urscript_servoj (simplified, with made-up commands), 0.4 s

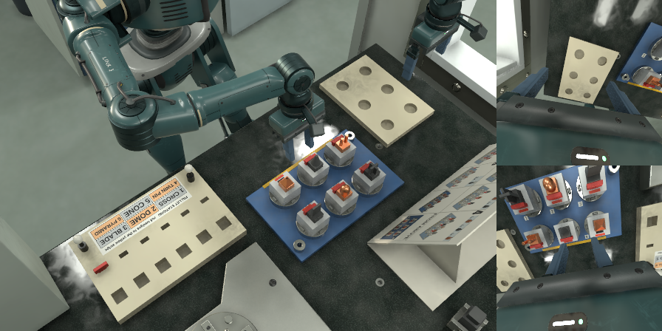R joints 92 22 -92 92 -98 87 -103, 503 -56 145, 17 -2 -99, -13 -99 0, 44. L joints 98 43 -96 71 96 -92 24, 562 302 184, 0 0 -100, -8 -100 0, 110. Torso joints 420. Base. Camera 887 -568 1085, -39 36 -85, 71 71 -2
right: servoj([1.6024, 0.3827, -1.5970, 1.6004, -1.7094, 1.5184, -1.7925])
right: rq_move(153)
left: servoj([1.7188, 0.7465, -1.6704, 1.2408, 1.6701, -1.6108, 0.4141])
left: rq_move(0)
set_torso([0.420])
set_base([0.000, 0.000, 0.0000])

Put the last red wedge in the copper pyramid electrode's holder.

right: servoj([1.6031, 0.7069, -1.5948, 1.8614, -1.7132, 1.5161, -1.8521])
